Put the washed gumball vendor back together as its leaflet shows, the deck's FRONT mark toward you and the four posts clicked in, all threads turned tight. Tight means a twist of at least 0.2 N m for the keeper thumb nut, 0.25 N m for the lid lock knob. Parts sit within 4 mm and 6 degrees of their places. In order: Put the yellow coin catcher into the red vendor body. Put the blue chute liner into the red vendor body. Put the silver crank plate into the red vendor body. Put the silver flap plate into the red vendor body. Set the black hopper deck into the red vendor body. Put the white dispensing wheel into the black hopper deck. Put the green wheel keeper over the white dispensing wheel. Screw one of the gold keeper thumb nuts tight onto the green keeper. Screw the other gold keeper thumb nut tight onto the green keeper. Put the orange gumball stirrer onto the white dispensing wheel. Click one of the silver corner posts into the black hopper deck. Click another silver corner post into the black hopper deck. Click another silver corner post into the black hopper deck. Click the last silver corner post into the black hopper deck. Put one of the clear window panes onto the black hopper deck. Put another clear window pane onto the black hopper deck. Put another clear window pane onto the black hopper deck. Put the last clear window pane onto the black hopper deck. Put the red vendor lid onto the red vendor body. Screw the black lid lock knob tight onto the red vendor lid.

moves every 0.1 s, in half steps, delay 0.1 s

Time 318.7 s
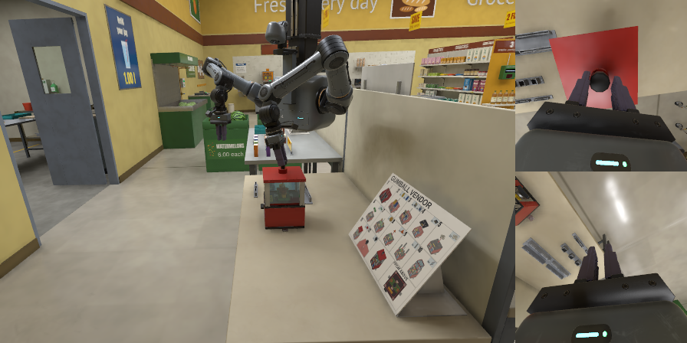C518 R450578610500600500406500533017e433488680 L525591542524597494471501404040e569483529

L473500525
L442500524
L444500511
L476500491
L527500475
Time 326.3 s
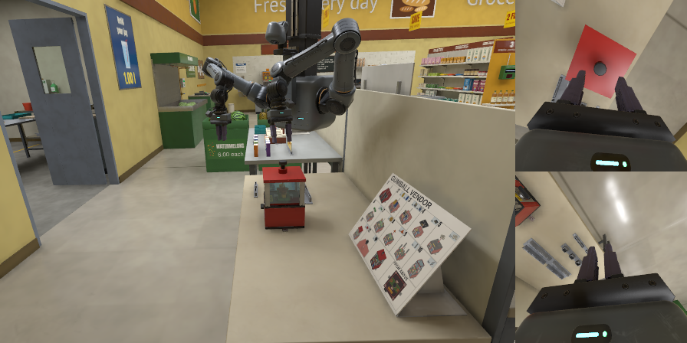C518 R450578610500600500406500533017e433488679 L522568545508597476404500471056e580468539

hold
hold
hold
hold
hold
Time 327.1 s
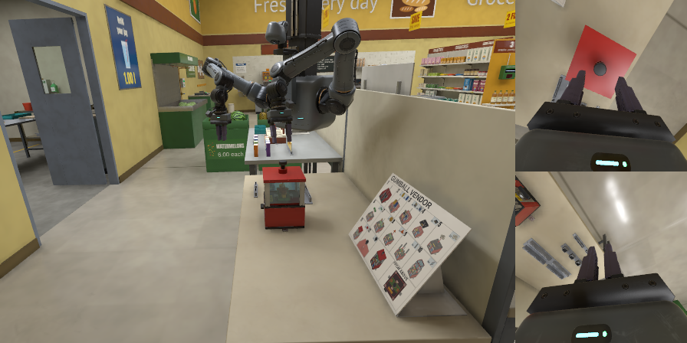C518 R450578610500600500406500533017e433488679 L522568544508597475404500471056e580468539

done
